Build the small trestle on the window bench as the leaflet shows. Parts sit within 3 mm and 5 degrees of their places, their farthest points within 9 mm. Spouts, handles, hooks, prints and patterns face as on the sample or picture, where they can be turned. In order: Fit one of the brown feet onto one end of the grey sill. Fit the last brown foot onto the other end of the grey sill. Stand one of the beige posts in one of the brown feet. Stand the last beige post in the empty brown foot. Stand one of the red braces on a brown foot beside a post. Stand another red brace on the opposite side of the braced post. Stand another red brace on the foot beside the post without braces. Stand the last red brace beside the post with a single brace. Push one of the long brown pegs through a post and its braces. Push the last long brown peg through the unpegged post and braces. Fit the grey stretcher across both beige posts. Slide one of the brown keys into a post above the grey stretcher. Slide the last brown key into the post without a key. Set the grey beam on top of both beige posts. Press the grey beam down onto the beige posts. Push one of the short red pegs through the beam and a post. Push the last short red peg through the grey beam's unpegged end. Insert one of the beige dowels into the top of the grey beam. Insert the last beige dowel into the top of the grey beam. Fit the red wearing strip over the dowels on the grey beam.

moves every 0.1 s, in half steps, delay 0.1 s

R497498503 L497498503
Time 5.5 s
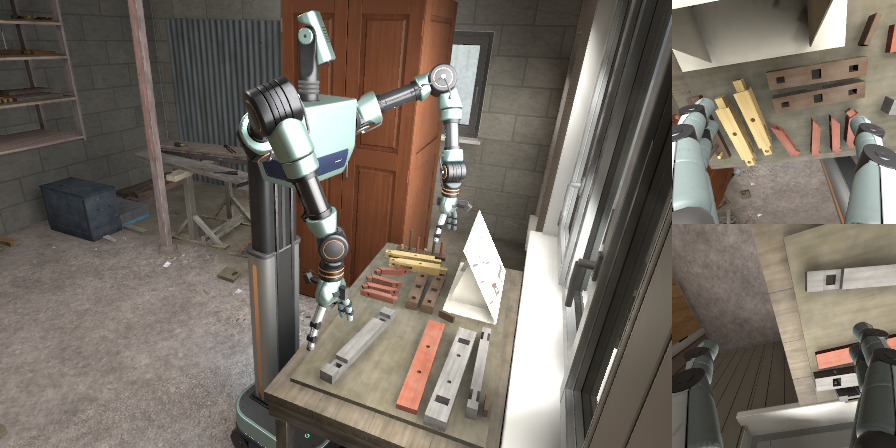C523 R500665468500600500558500581126t500425646i512574647m488574647e468533472 L606665614500600500441500419126t500575645i512426647m488426647e592533643

B499496498
B495485492
L496498499 B490470484
B486456477
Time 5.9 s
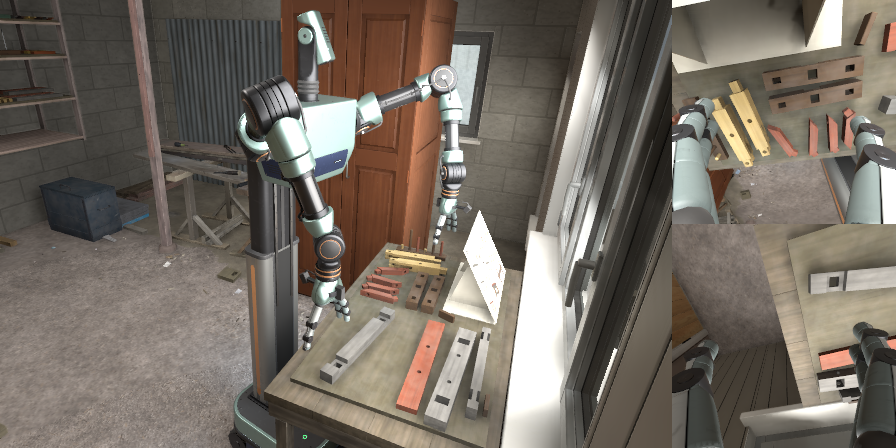C523 R494664465499600500560501580126t500425646i512574647m488574647e460533468 L603666609499600499440499420126t500575645i512426647m488426647e588533636

B483448472
B482445470
B482446470
B485455475
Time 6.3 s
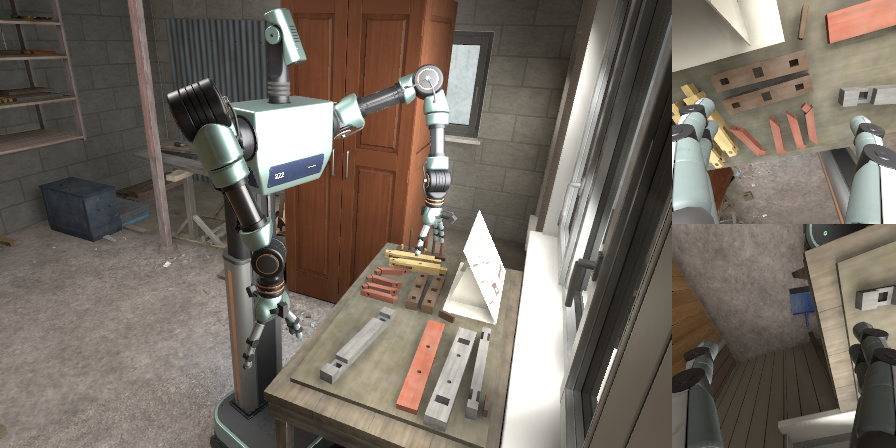C523 R459666447501600501567499574126t500425646i512574647m488574647e428533455 L580664580501600501433501426126t500575645i512426647m488426647e570533611

B488466481
B493479488
hold
R506498504
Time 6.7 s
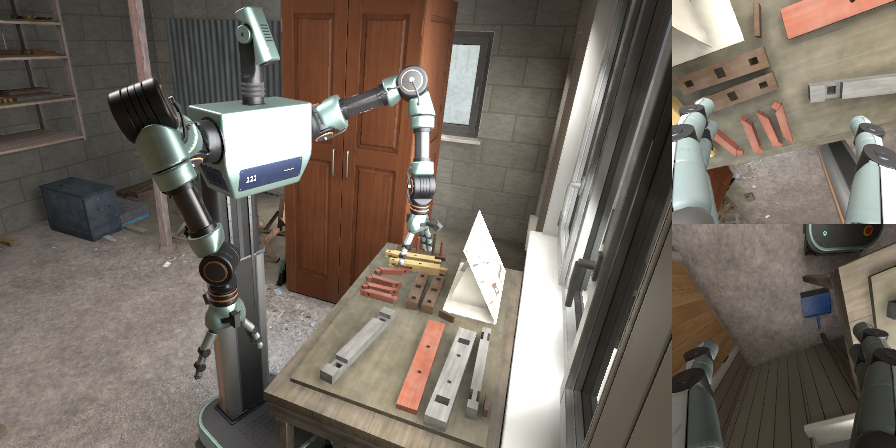C523 R444665442500600500570500572126t500425646i512574647m488574647e415533451 L571665571500600500430500429126t500575645i512426647m488426647e562534601

hold
hold
hold
hold
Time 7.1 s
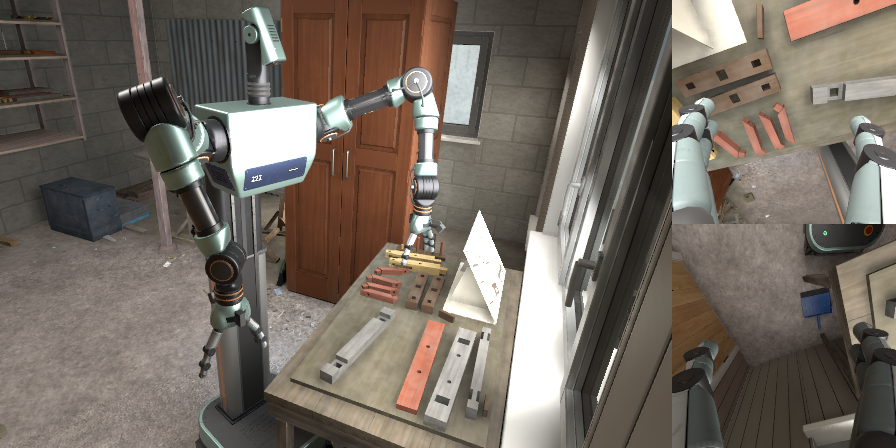C523 R446665442500600500570500572126t500425646i512574647m488574647e415533451 L573666572500600500430500429126t500575645i512426647m488426647e562533602

hold
hold
L502500504
hold
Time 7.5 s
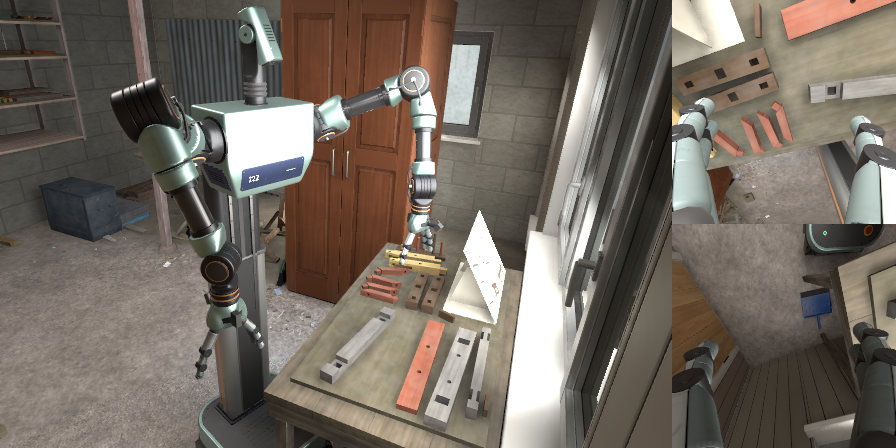C523 R445665442500600500570500572126t500425646i512574647m488574647e415533451 L572665571500600500430500429126t500575645i512426647m488426647e562533601

hold
R497498503501502497500
R499500507502506495500
R502500510505510491500
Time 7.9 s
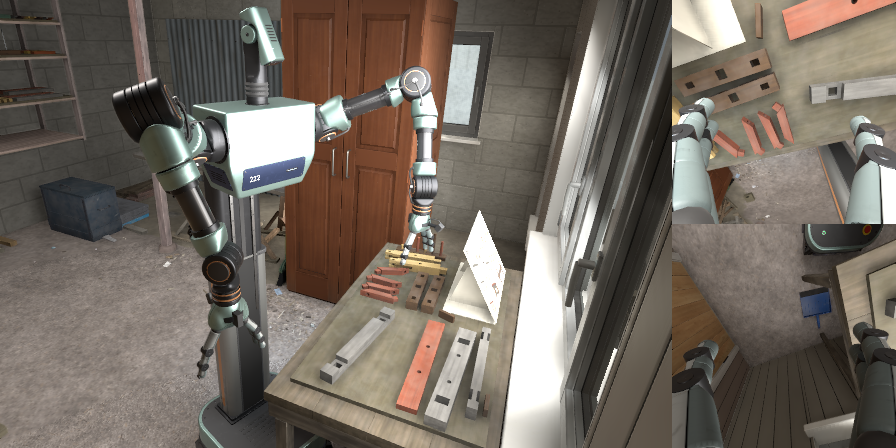C523 R446665443502600501571498570126t500425646i512574647m488574647e414534451 L572665571500600500430500429126t500575645i512426647m488426647e562533602

R505500513506514489500
R508500514509520485500
R513500516511526480500
R516498517511532476500
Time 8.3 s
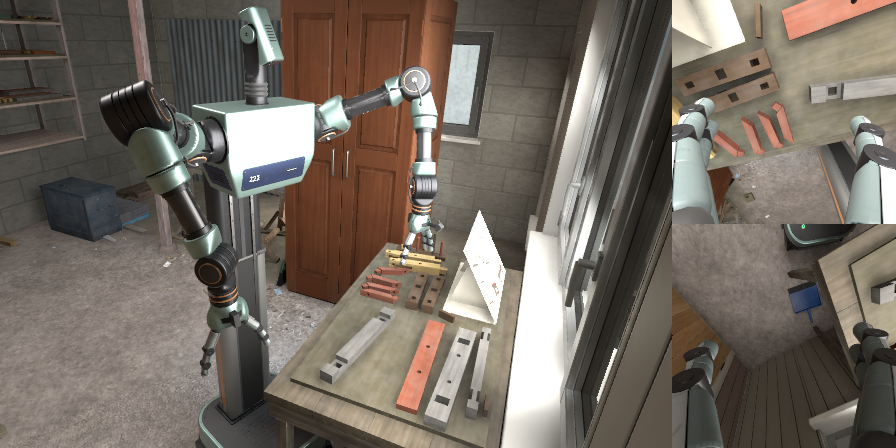C523 R449666445513599507580485558126t500425646i512574647m488574647e407536450 L572665571500600500430500429126t500575645i512426647m488426647e562533602

R518496516512536473500
R521494513514538470500
R523490508515544470500
R524486501516548467500
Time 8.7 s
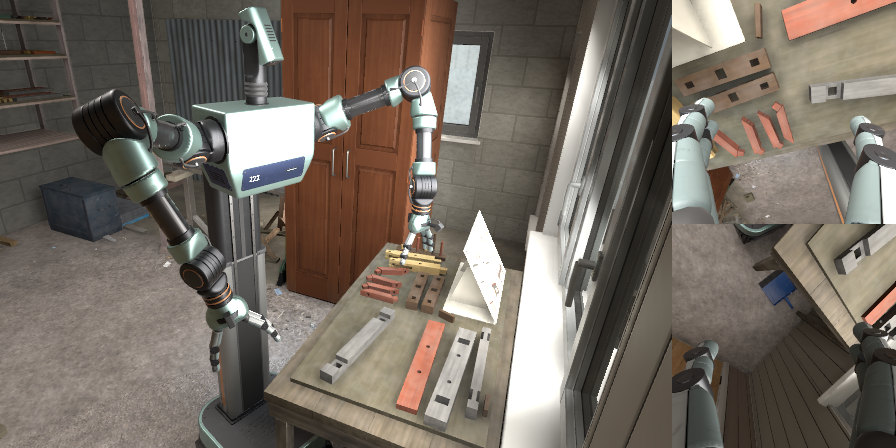C523 R454665447536593509588463531126t500425646i512574647m488574647e395541449 L572665571500600500430500429126t500575645i512426647m488426647e562533602

R522484495516552465500
R519482488516554465500
R514480481516560465500
R507480475516562467500
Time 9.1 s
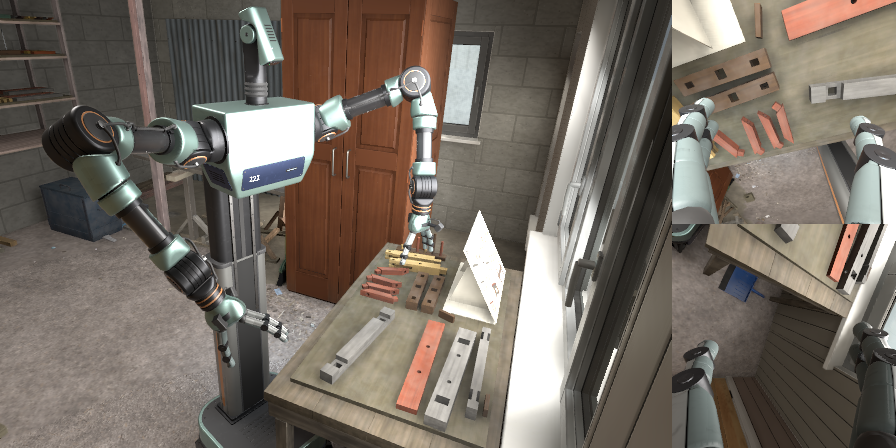C523 R460661444560580499579440489126t500425646i512574647m488574647e379549450 L572665571500600500430500429126t500575645i512426647m488426647e562533602

R496484471517564469500
R489488468518564471500
R480492469520564474500
R472498470520564476500
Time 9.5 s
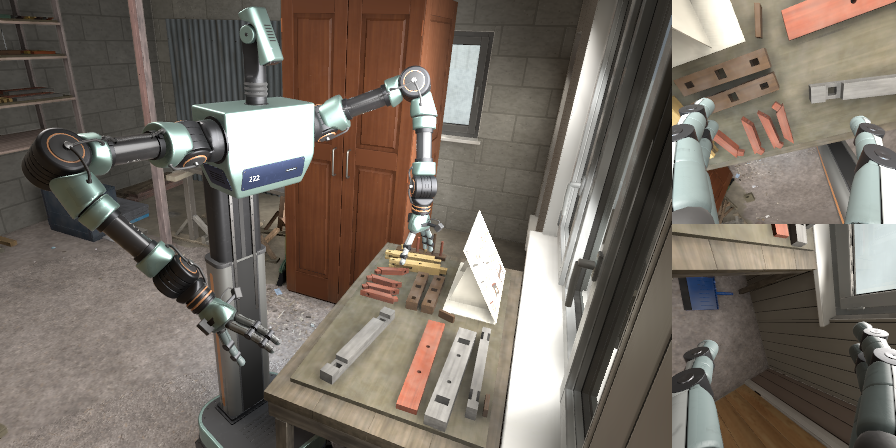C523 R459659436571567477550430448126t500425646i512574647m488574647e363561456 L572665571500600500430500429126t500575645i512426647m488426647e562533601

R463506474522566480500e438566544
R457514481523562484500e446564547
R454520489524560485500
R454526500525556487500
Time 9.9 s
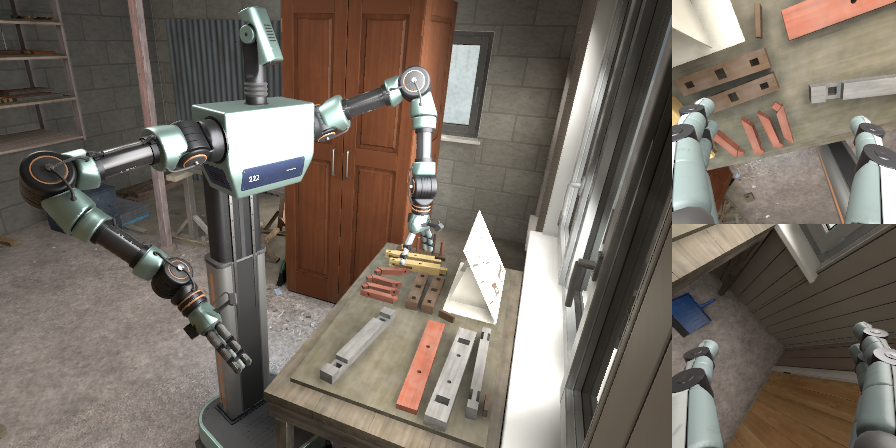C523 R450662431564564457509438422126t500425646i512574647m488574647e351576466 L572665571500600500430500429126t500575645i512426647m488426647e562533601

R457528507526552489500
R459532515527548491500
R462532523527544493500
R468532527526538495500
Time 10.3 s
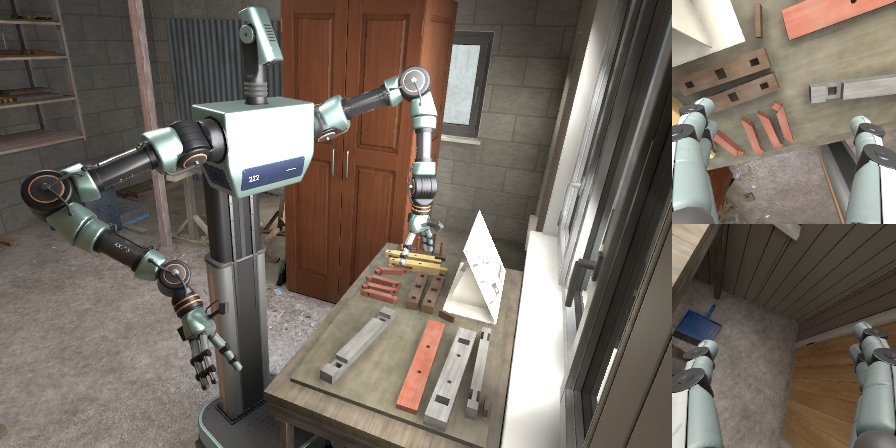C523 R441670433551569449475455414126t500425646i512574647m488574647e345588477 L572665571500600500430500429126t500575645i512426647m488426647e562533601

R474530531524532496500
R480526530523528497500
R484522529520524496500
R488516527516518497500
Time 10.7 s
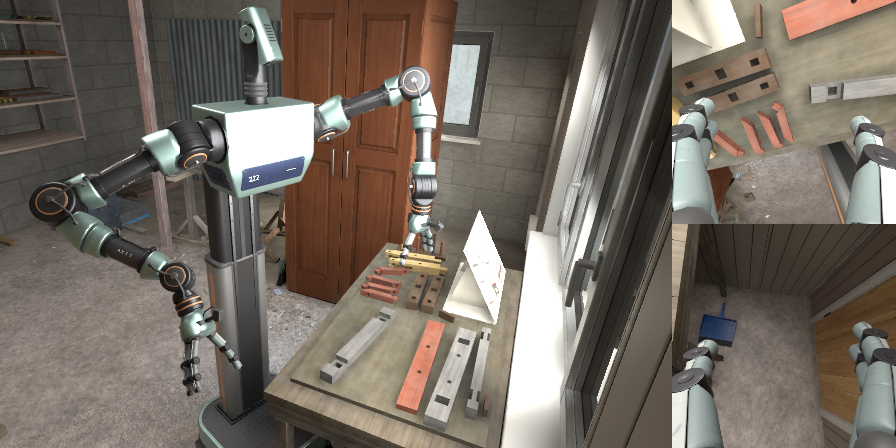C523 R437675439543576451457470415126t500425646i512574647m488574647e343595484 L572665571500600500430500429126t500575645i512426647m488426647e562533601

R490514524514514498500
R493510518511510500500
R496504510506506500500
R498500505
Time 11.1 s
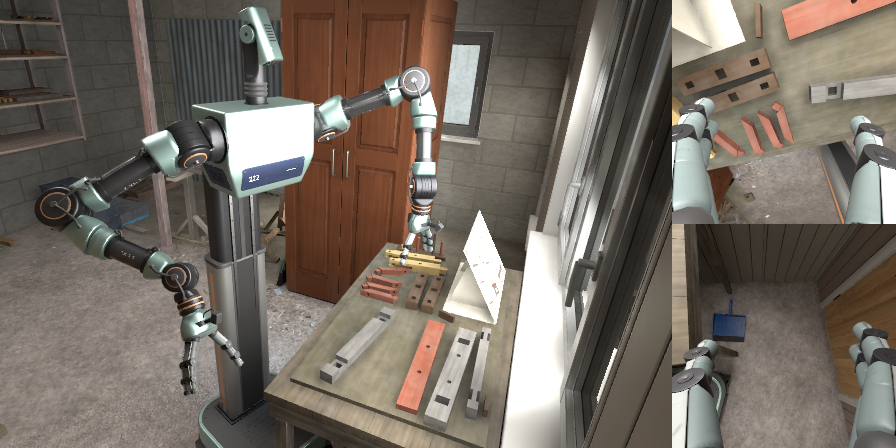C523 R435679443539580454448478417126t500425646i512574647m488574647e342600489 L572665571500600500430500429126t500575645i512426647m488426647e562533601

hold
hold
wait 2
R496496502
hold
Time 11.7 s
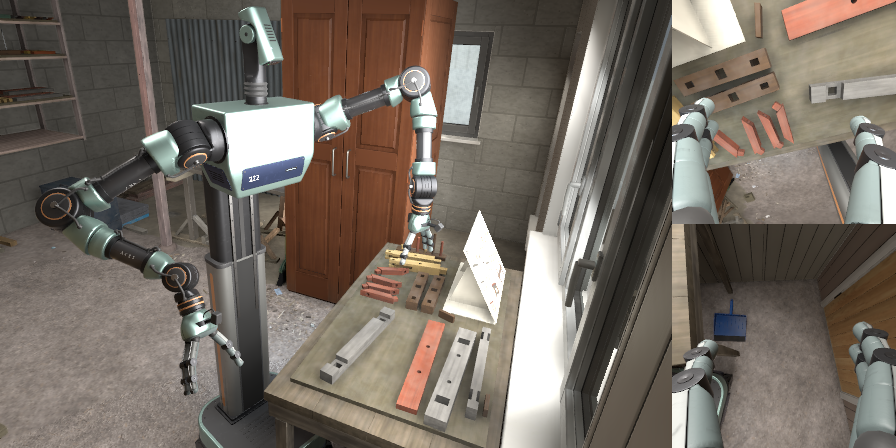C523 R435679443539580455448478417126t500425646i512574647m488574647e342600488 L572665571500600500430500429126t500575645i512426647m488426647e562533601

R497496503
hold
hold
hold
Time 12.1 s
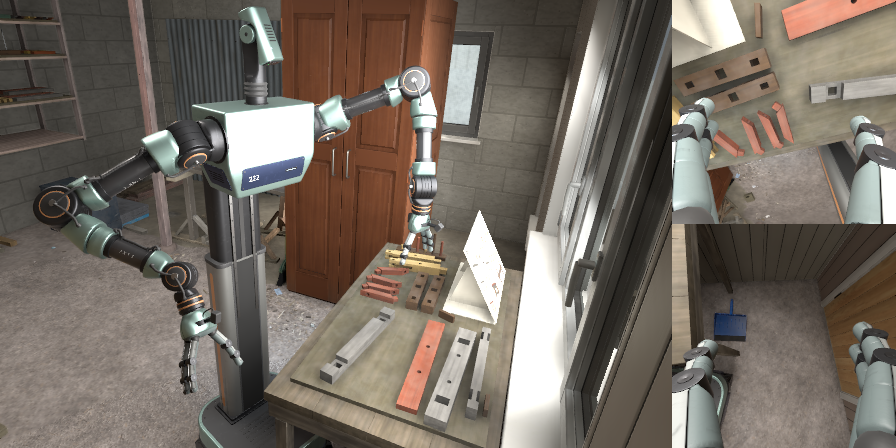C523 R435678443539580455448478417126t500425646i512574647m488574647e342599488 L572665571500600500430500429126t500575645i512426647m488426647e562533601

L498498501500498500500
L496500500498494501500
L494500500494488502500
L489502500492480506500
L486502497489472509500
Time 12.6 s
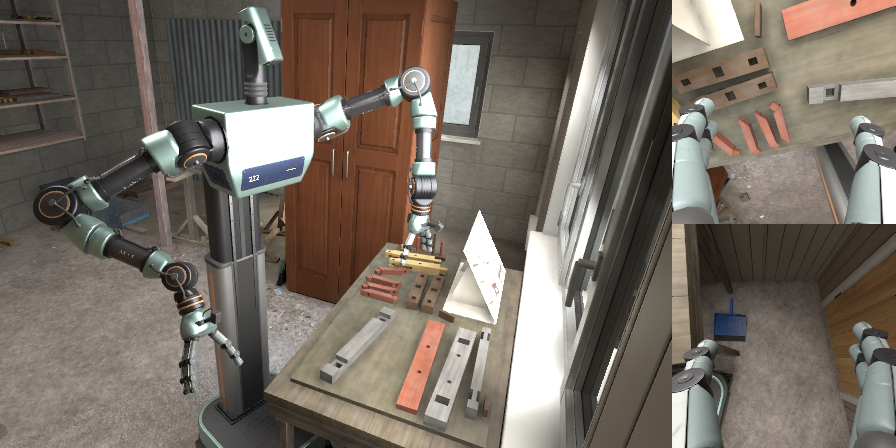C523 R435678443539580455448478417126t500425646i512574647m488574647e342599488 L571665571499600497435497424126t500575645i512426647m488426647e563534603

L484502494485464511500
L485500491481456512500
L485500489480450515500
L484498487479444518500
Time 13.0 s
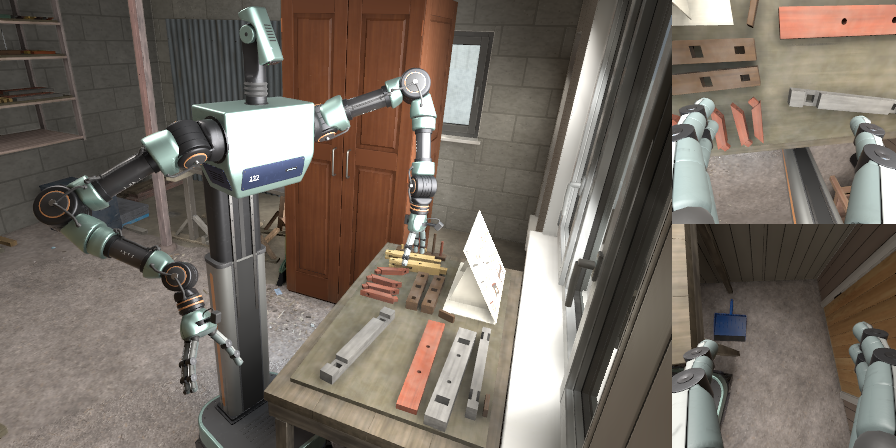C523 R435678443539580455448478417126t500425646i512574647m488574647e342599488 L568666568492598484460483410126t500575645i512426647m488426647e564537612

L487496484478438520500
L488494481475432524500
L492492482474426526500
L499490481474420531500
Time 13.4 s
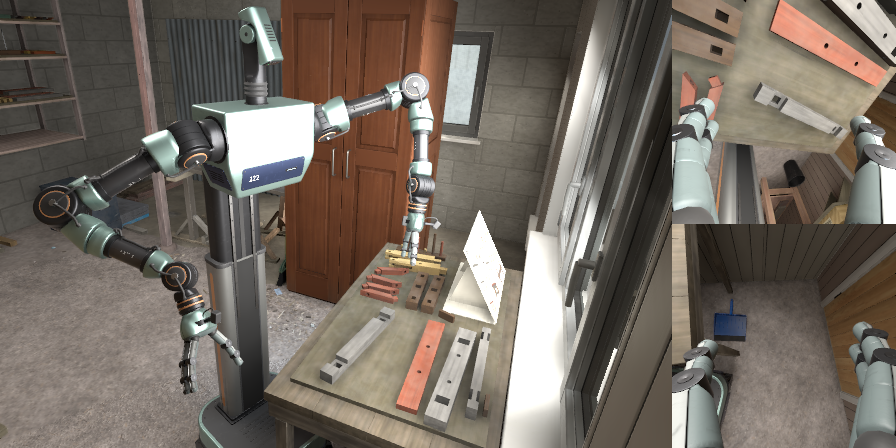C523 R435678443539580455448478417126t500425646i512574647m488574647e342599488 L565665564489592463510464407126t500575645i512426647m488426647e564543626

L504488483473416533500
L510488487474416535500
L514488492471412540500
L518488497472412542500
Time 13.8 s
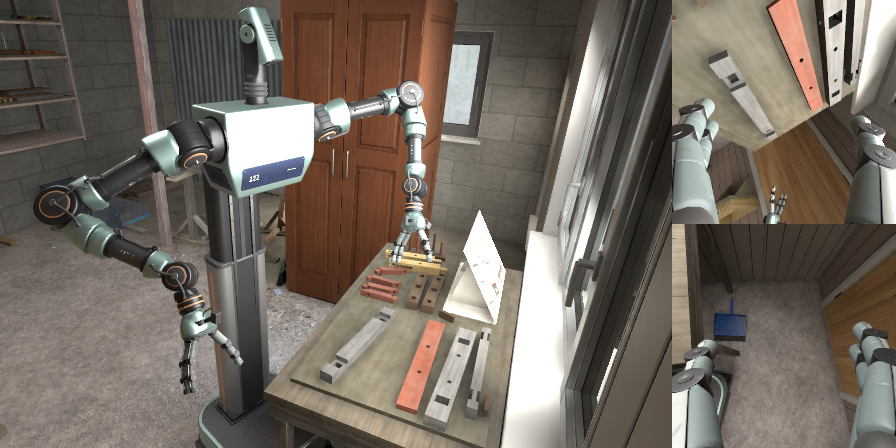C523 R435678443539580455448478417126t500425646i512574647m488574647e342599488 L567663559498581441571460442126t500575645i512426647m488426647e561553642

L521492504471412545500
L522496510472410547500
L520502517472408551500
L518506523474414550500
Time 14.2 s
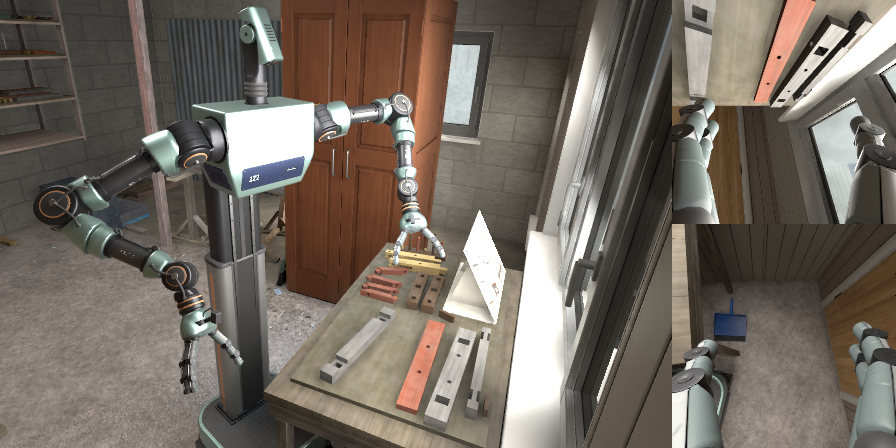C523 R435678443539580455448478417126t500425646i512574647m488574647e342599488 L573662560516569430599486509126t500575645i512426647m488426647e554565657

L514512527472412553500
L506518530473418555500
L498524531473422555500
L491526530475424554500
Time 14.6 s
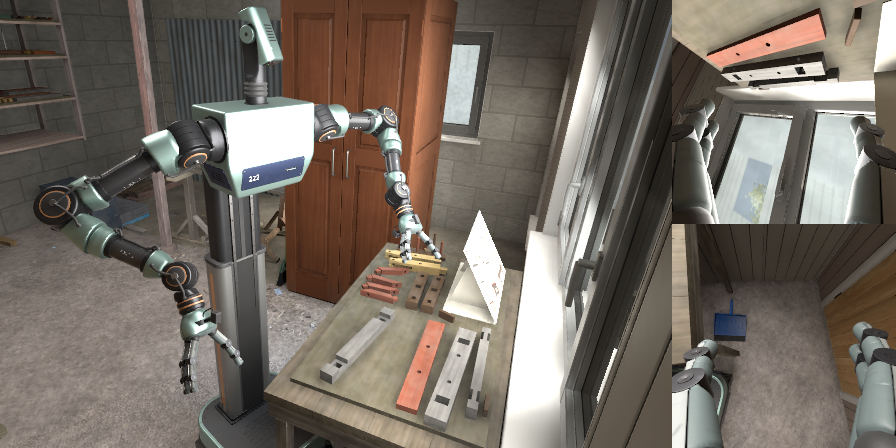C523 R435678443539580455448478417126t500425646i512574647m488574647e342599488 L576665566534566432570530565126t500575645i512426647m488426647e543579668

L484530529477426553500
L476532525477432553500
L470530521478440551500
L466528517481444547500
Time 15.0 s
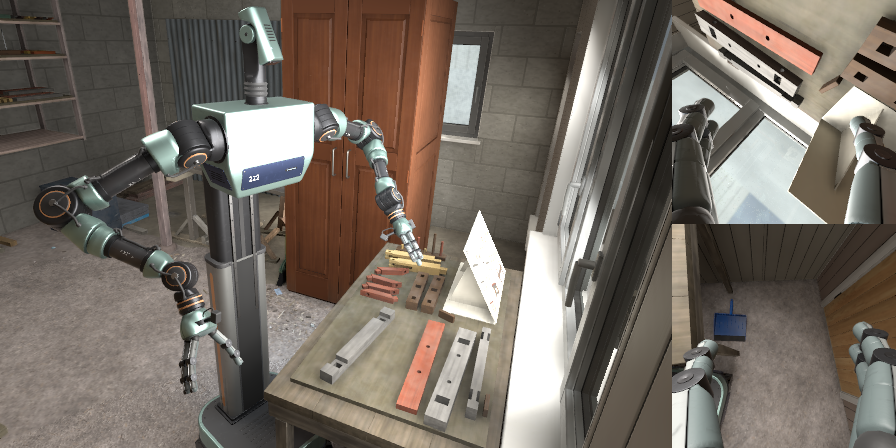C523 R435678443539580455448478417126t500425646i512574647m488574647e342599488 L572672572541570441510561579126t500575645i512426647m488426647e530592673

L463528511484448544500
L462526507484452544500
L463522505484458539500
L464518502487464536500
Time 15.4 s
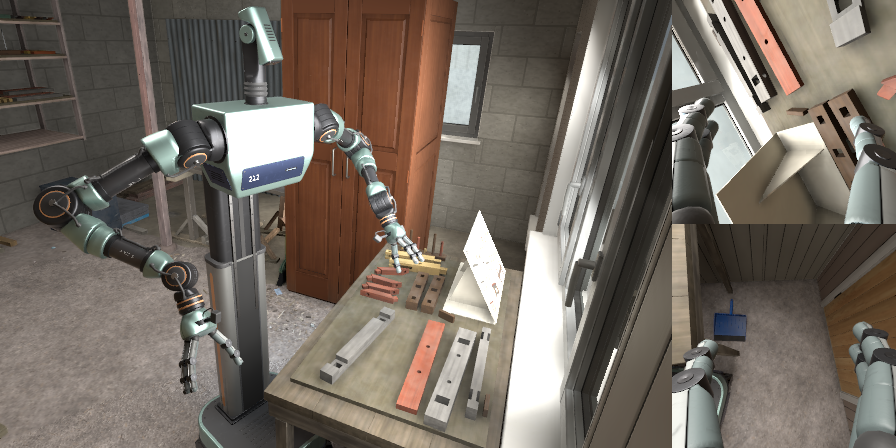C523 R435678443539580455448478417126t500425646i512574647m488574647e342599488 L565678574538576447461565565126t500575645i512426647m488426647e520602674

L468514501489470531500
L471512499491478525500
L478508499493484520500
L484504498495488515500
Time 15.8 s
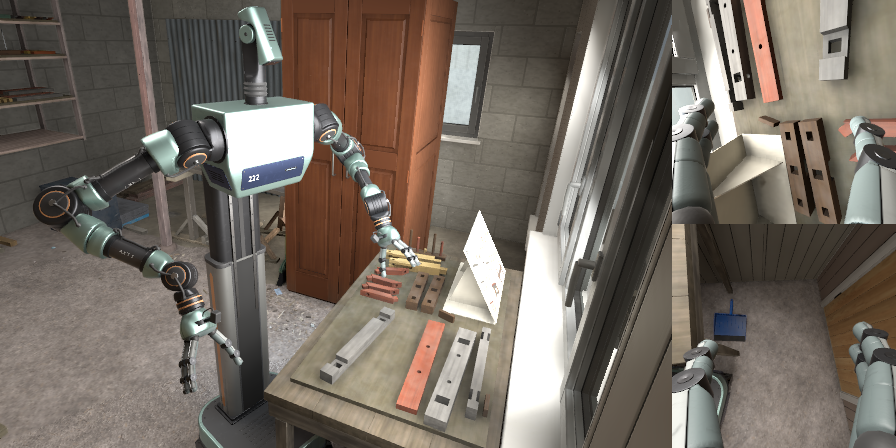C523 R435678443539580455448478417126t500425646i512574647m488574647e342599488 L558682574532579448435559549126t500575645i512426647m488426647e514606674

L491502499499492507500
L496500500499496503500
hold
hold
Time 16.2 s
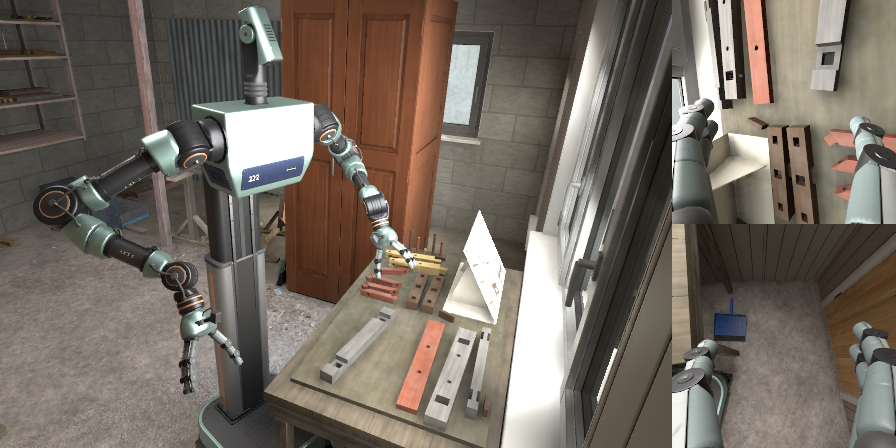C523 R435678443539580455448478417126t500425646i512574647m488574647e342599488 L556682574531580448430556544126t500575645i512426647m488426647e513607674

L520500496506502500500t500497500i500503500m500503500
L543500493513502501500t500489500i500511500m500511500
L564498488517506504500t500488500i500512500m500512500
L574498486518508507500t500490500i500511500m500511500
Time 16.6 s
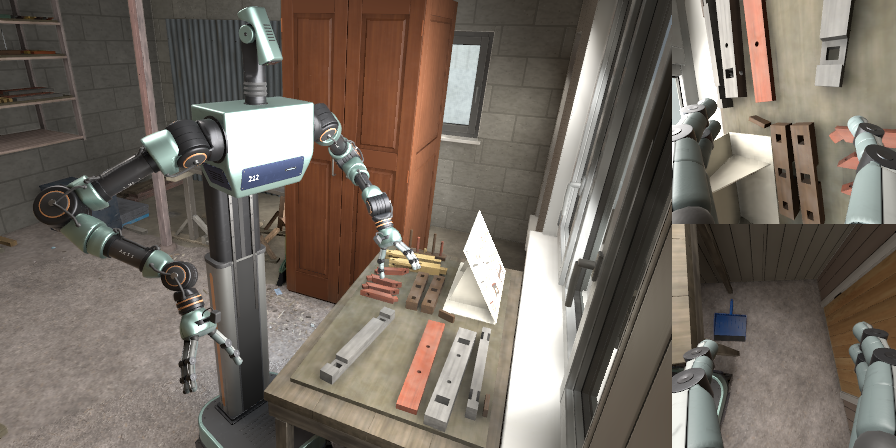C523 R435678443539580454448478417126t500425646i512574647m488574647e342599488 L562682573530583453430552549117t500568646i512434647m488434647e516612669

L565498494515508509500t500493500i500511500m500511500
L544500507510506509500t500494500i500511500m500511500
L525508537510500509500t500494500i500511500m500511500
L510516565513494510500t500494500i500511500m500511500
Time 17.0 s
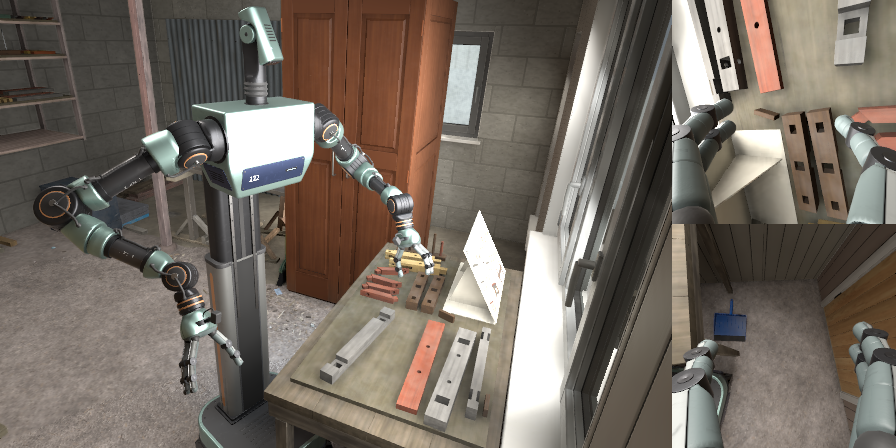C523 R435678443539580455448478417126t500425646i512574647m488574647e342599488 L574683572522589460430543557096t500559646i512446647m488446647e522615664

L510522585516488513500t500493500i500511500m500511500
L518528590520486516500t500492500i500511500m500511500
L534532579523484518500t500491500i500512500m500512500
L543534566523484518500t500491500i500505500m500505500
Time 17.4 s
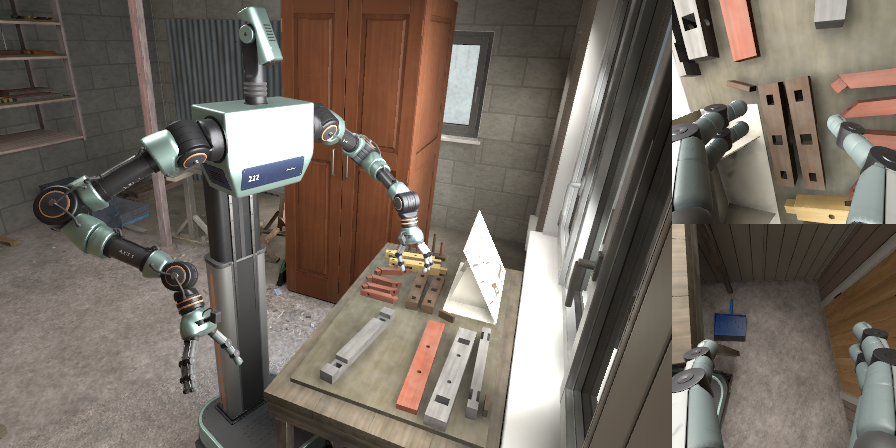C523 R435678443539580454448478417126t500425646i512574647m488574647e342599488 L577688589516595472423530556075t500551646i512459647m488459647e530603668

L551532544523484518500t500491500i500505500m500505500
L558532525523482518500t500491500
L561530500522484517500t500500499i500502500m500502500
L562530487521486515500t500492498i500508498m500508498
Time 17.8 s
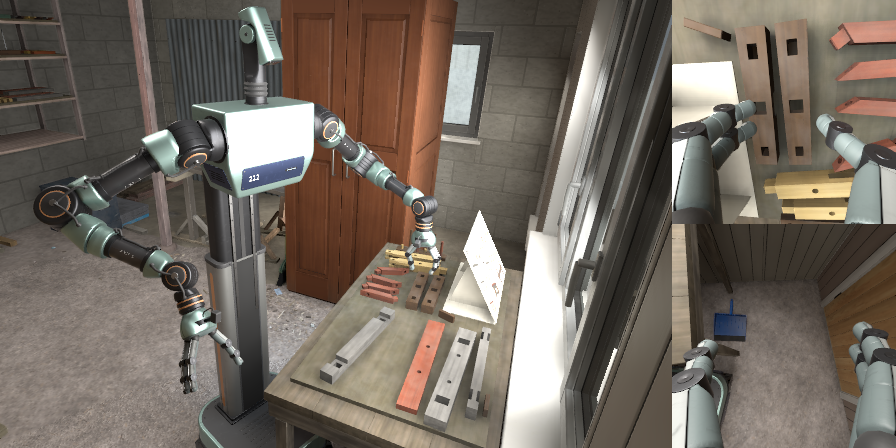C523 R435678443539580454448478417126t500425646i512574647m488574647e342599488 L590696600503600492412506547056t500539646i512466647m488466647e530621652

L552522478516490513500t500496500i500501500m500501500
L541514478512492508500t500495500
L523506488508496503500
hold
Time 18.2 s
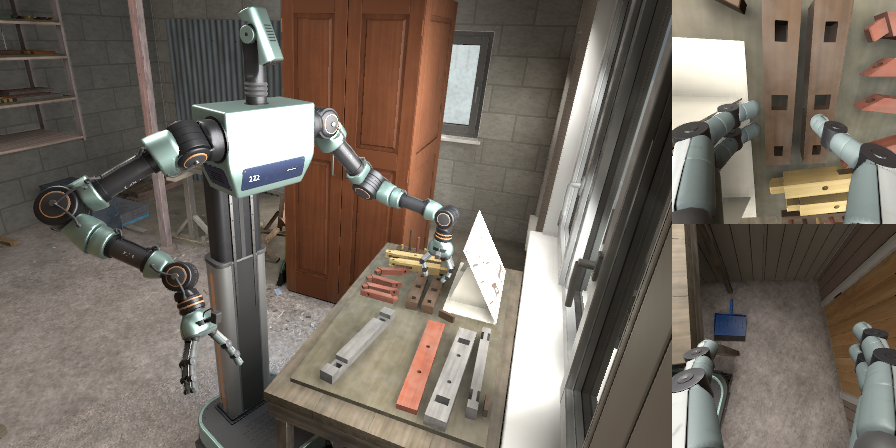C523 R435678443539580455448478417126t500425646i512574647m488574647e342599488 L600701596494600502409493541049t500534645i512468647m488468647e536627633

L497498503
hold
hold
hold
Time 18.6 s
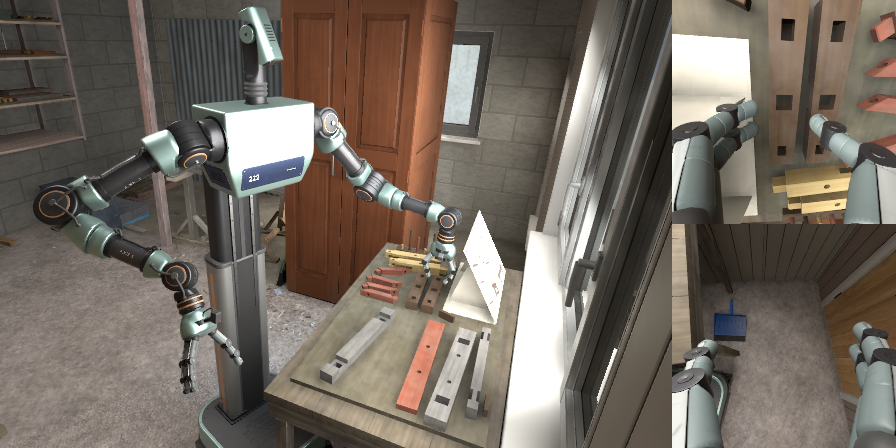C523 R435678443539580454448478417126t500425646i512574647m488574647e342599488 L600701596494600503409493541049t500534645i512468647m488468647e535628633

L500516500
L500532500
L501538502500498500500
L501538502
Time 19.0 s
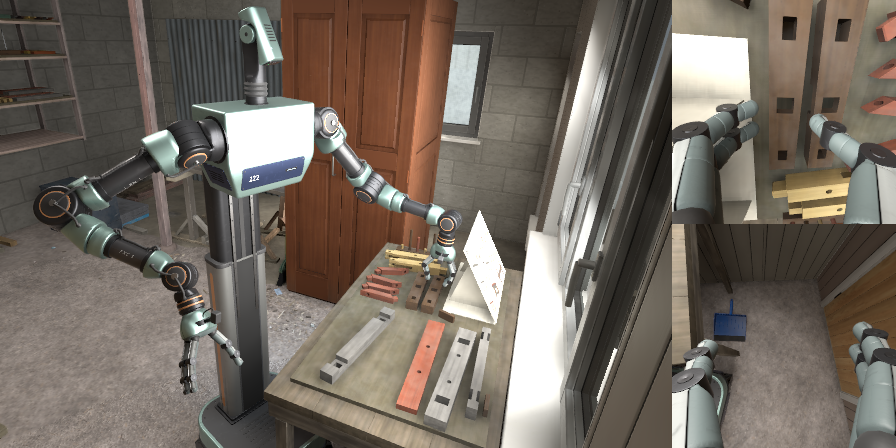C523 R435678443539580455448478417126t500425646i512574647m488574647e342599488 L600706596494600503409493541049t500534645i512468647m488468647e535629629

L499536503
L499530503
L496526502
L496524502
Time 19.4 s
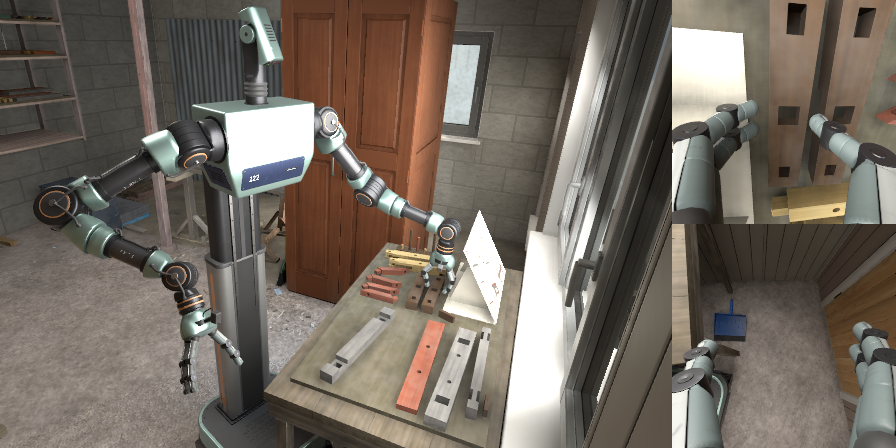C523 R435678443539580455448478417126t500425646i512574647m488574647e342599488 L600713596493600503409493540049t500534645i512468647m488468647e535630626

hold
L498502501i500505500m500505500
L496498502i500506500m500506500
L493498505
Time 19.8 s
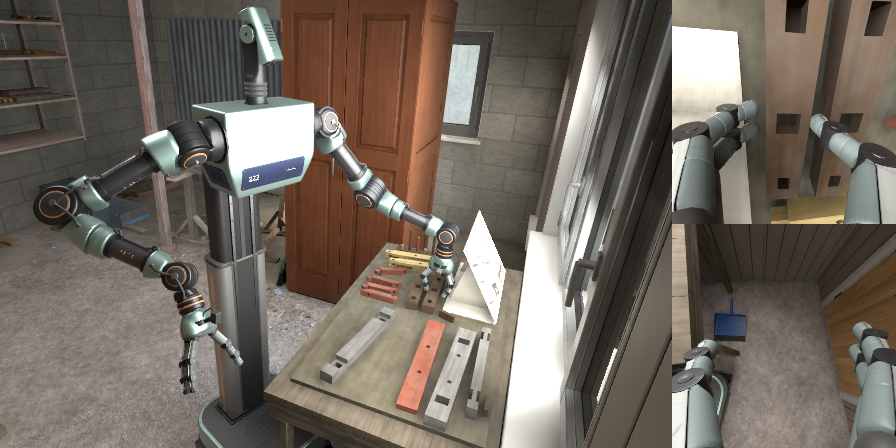C523 R435678443539580455448478417126t500425646i512574647m488574647e342599488 L600716596494600503409493540047t500534645i512470647m488470647e535631625

Li500506500m500506500
Li500506500m500506500
Lt500501500i500506499m500506499
Li500503499m500503499
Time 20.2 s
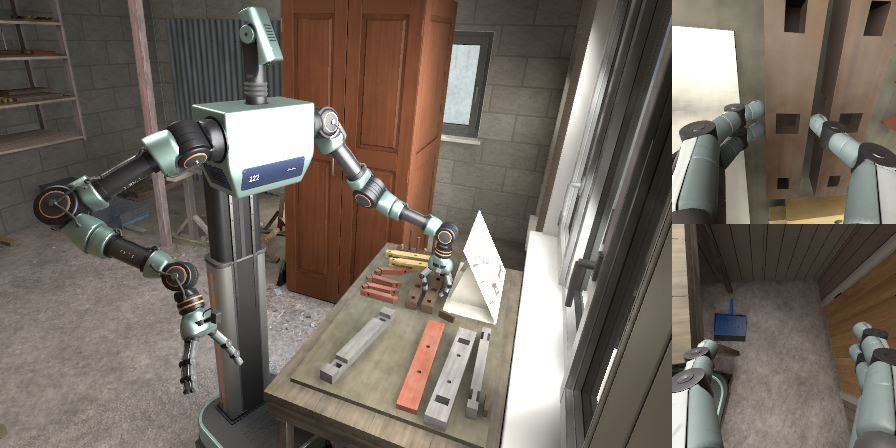C523 R435678443539580455448478417126t500425646i512574647m488574647e342599488 L599716597494600503409493540041t500534645i512476647m488476647e534631626

Lt500487497i500508497m500508497
L498498501t500474493i500516495m500516495
Lt500466487i500523491m500523491
Lt500468488
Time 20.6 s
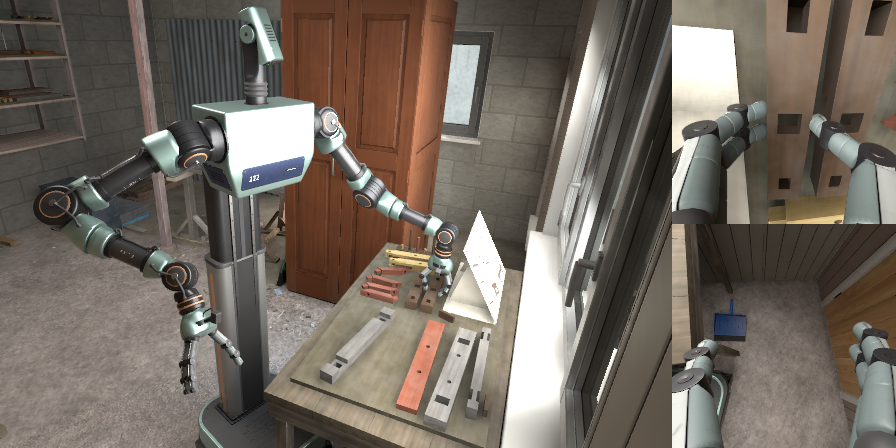C523 R435678443539580455448478417126t500425646i512574647m488574647e342599488 L599716597494600503409493540037t500532645i512478646m488478646e534631626

Lt500468488i500525491m500525491
L498496501t500469488
hold
hold
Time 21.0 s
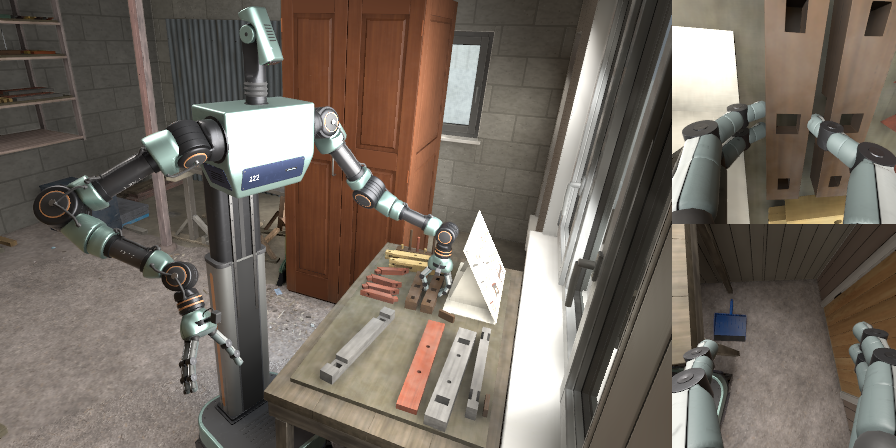C523 R435678443539580455448478417126t500425646i512574647m488574647e342599488 L599716596494600503409493540036t500531645i512478646m488478646e534631626

L496476502
L496454502
L496444500500498500500
L491444495500494500500
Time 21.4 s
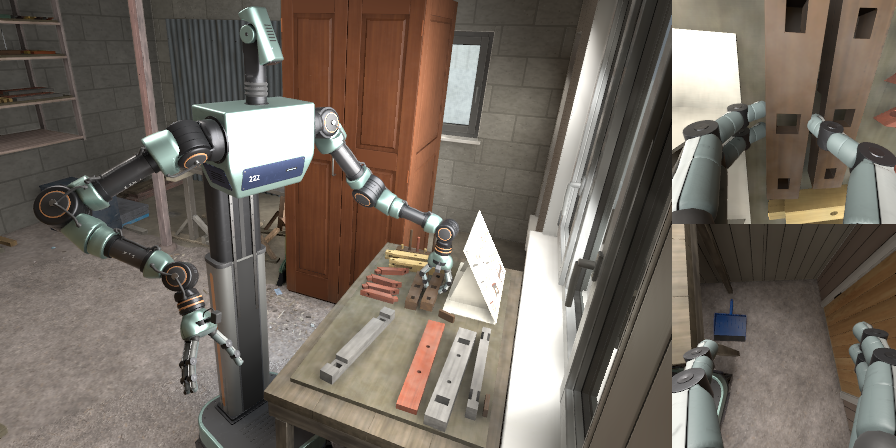C523 R435678443539580455448478417126t500425646i512574647m488574647e342599488 L599710596494600503408493540036t500531645i512478647m488478647e534630630

L481456486500486500500
L468472476500478500500
L456480467500470500500
L449482461500464500500
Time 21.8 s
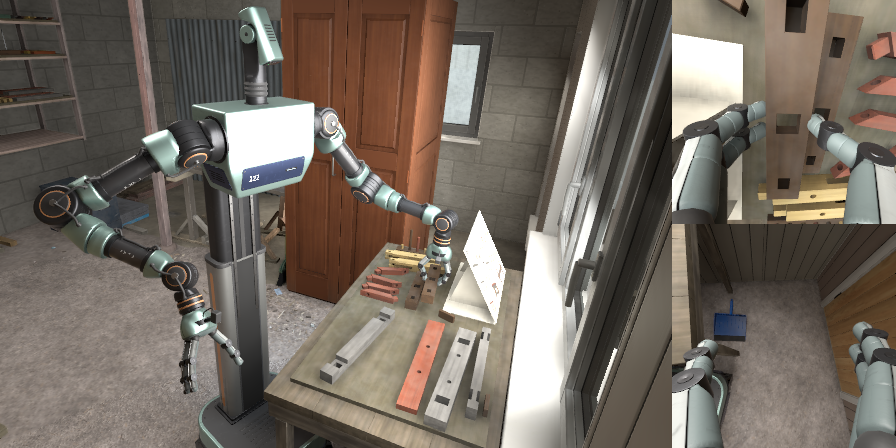C523 R435678443539580454448478417126t500425646i512574647m488574647e342599488 L594702593494600503404494528036t500531645i512478647m488478647e531630634

L448482459498462501500
L446484460499462503500
L449486461501462502500
L448488459500462500500
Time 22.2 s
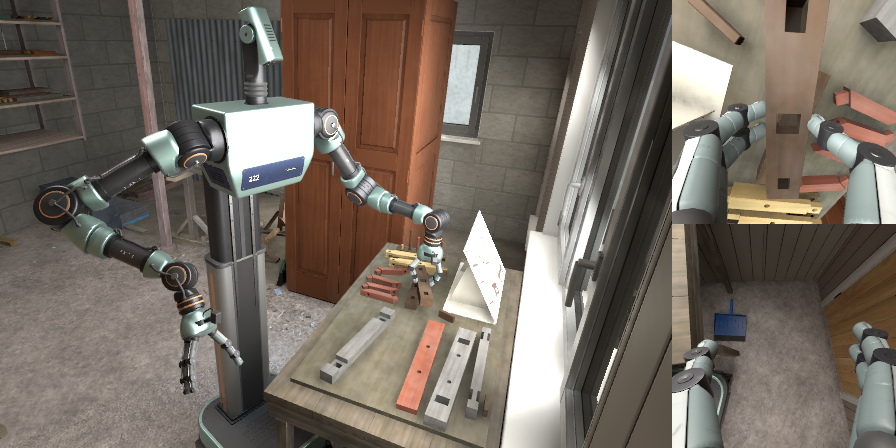C523 R435678443539580454448478417126t500425646i512574647m488574647e342599488 L583699584493600500400493500036t500531645i512478647m488478647e526634634

L448490459500462500500
L447492462500462500500
L449494461498462501500
L446496460498462501500
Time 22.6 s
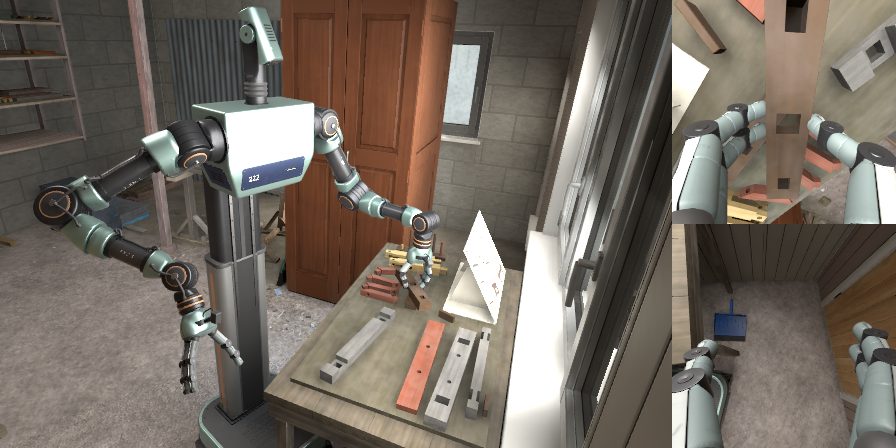C523 R435678443539580455448478417126t500425646i512574647m488574647e342599488 L572697574494600499404494472036t500531645i512478647m488478647e518638631

L449498461500462500500
L448500459500462500500
L449502461500462500500
L446504460500462500500
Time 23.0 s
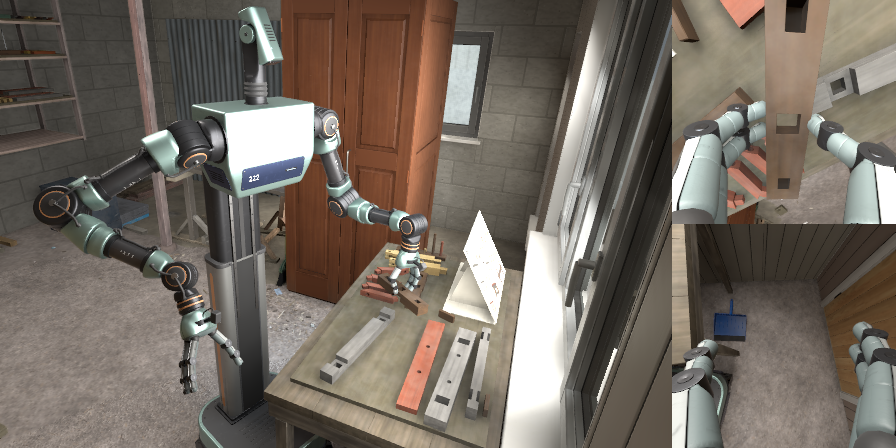C523 R435678443539580455448478417126t500425646i512574647m488574647e342599488 L561698565495600496416494446036t500531645i512478647m488478647e508643624

L446506460498462501500
L451506462498464501500
L456508467500468500500
L462512473500474500500
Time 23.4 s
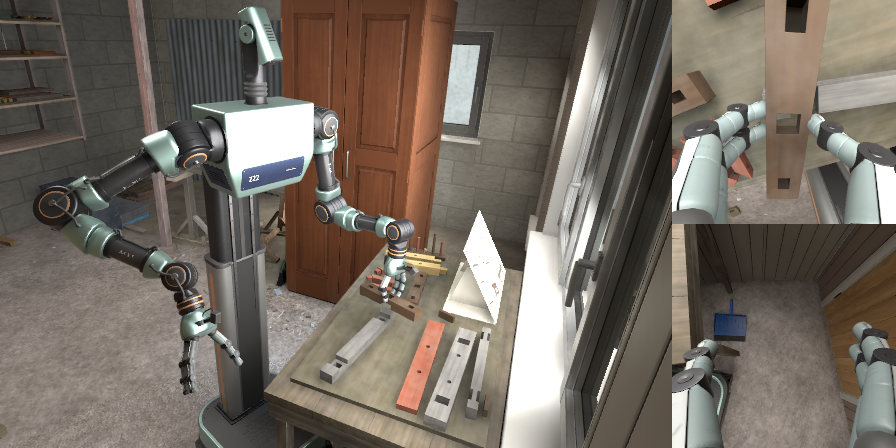C523 R435678443539580455448478417126t500425646i512574647m488574647e342599488 L550699557496600495434493425036t500531645i512478647m488478647e495646615

L475520482500482500500
L488526492500490500500
L495518498
L499504503
